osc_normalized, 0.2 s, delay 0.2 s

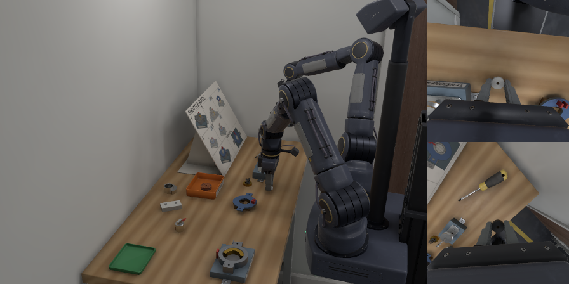R 346 -455 999, 0 0 -100, -61 -80 0, 26. L 353 -136 865, 0 0 -100, -8 100 0, 29. Base. Camera -4 1431 1737, 32 -86 -40, -94 -34 0

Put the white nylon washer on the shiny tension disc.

[0.000, 0.000, 0.000, 0.000, 0.000, 0.000, 0.69, 0.003, -0.011, 0.173, 0.000, 0.000, 0.000, 0.64, 0.000, 0.000, 0.000]
